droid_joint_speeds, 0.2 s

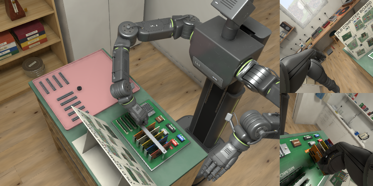R joints 93 28 -104 83 129 -60 -69, 502 -27 123, 0 0 -100, -34 94 0, 19, tips 12 24 105, 20 56 105, 5 55 105, -9 35 50, -18 34 46. L joints 144 74 -123 107 90 -73 32, 500 364 340, 0 0 -100, -100 0 0, 81, tips 13 10 103, 18 -89 104, 3 -90 105, -11 -90 102, -24 -88 86. Torso joints 755. Base. Camera 970 502 1202, -41 -48 -78, -79 61 4

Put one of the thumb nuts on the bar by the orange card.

[-0.02, 0.00, 0.00, -0.01, -0.01, 0.01, -0.01, 0.95, 0.000, 0.000, 0.000, 0.000, 0.000, 0.000, 0.000, 0.000, 0.000, 0.000, 0.000, 0.000, 0.000, 0.000, 0.000, 0.00, 0.00, 0.00, 0.00, 0.00, 0.00, 0.00, 0.00, 0.000, 0.000, 0.000, 0.000, 0.000, 0.000, 0.000, 0.000, 0.000, 0.000, 0.000, 0.000, 0.000, 0.000, 0.000, 0.000, 0.000, 0.000, 0.00]
